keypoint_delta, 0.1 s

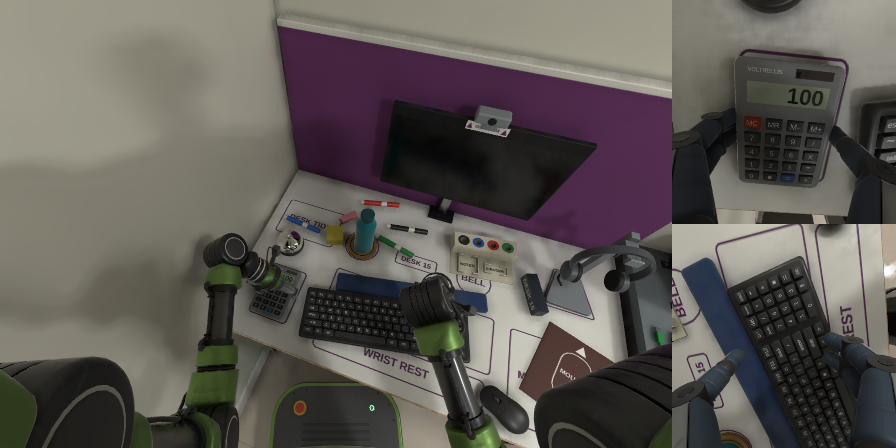R 233 752 222, 19 98 -9, -45 0 -89, 87, tips 0 -52 145, 12 51 146, -12 51 147. L -169 830 319, 4 99 11, 94 0 -34, 94, tips 0 56 145, 12 -55 147, -12 -55 146. Base. Head 0 57. Camera 1597, 0 84 54, 100 0 0

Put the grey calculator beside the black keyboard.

R500500500502500504498500496t500500500i500500500m500500500 L500501500486500504514500494t500481500i500516500m500517500 B500500500 E500500
